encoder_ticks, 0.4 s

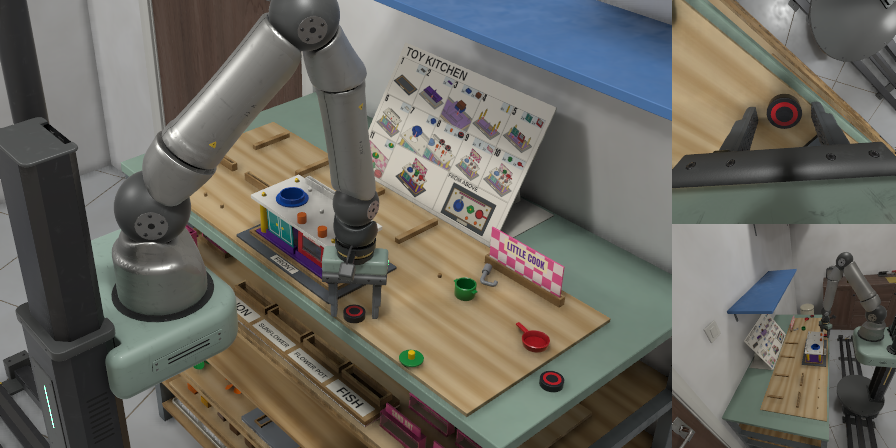R joints 32 34 11 138 -36 10 -33, 344 -127 24, 0 0 -100, -71 70 0, 62. Torso joints 550. Base. Camera -540 -1154 1094, 53 65 -55, 77 -64 0
2417,2431,2171,3623,1638,2167,1670,62,550,0,0,2048

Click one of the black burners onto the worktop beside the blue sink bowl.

2414,2432,2167,3623,1637,2164,1672,22,550,0,0,2048
